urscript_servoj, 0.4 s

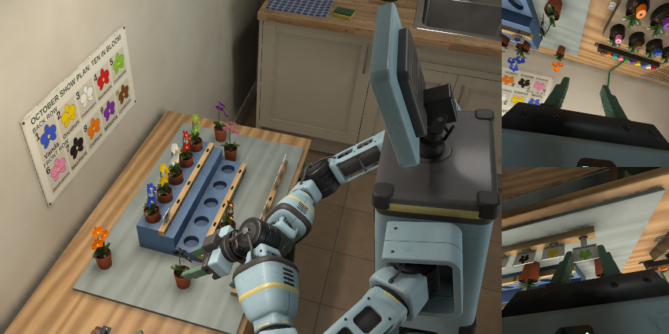R joints 62 -7 -80 83 20 -94 81, 434 123 894, 50 0 -87, 0 100 0, 46. L joints 84 64 -67 130 45 -82 68, 491 287 1131, 75 5 -66, -7 100 0, 59. Torso joints 507. Base. Camera 155 993 2124, 20 -72 -66, -96 -29 2
servoj([1.0798, -0.1283, -1.3950, 1.4435, 0.3498, -1.6327, 1.4066]) # right
rq_move(149) # right
servoj([1.4599, 1.1135, -1.1708, 2.2771, 0.7823, -1.4301, 1.1854]) # left
rq_move(119) # left
set_torso([0.507])
set_base([0.000, 0.000, 0.0000])

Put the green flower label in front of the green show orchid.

servoj([1.1890, -0.0535, -1.2793, 1.5727, 0.4598, -1.7460, 1.3238]) # right
rq_move(154) # right
servoj([1.4593, 1.1127, -1.1716, 2.2762, 0.7817, -1.4299, 1.1854]) # left
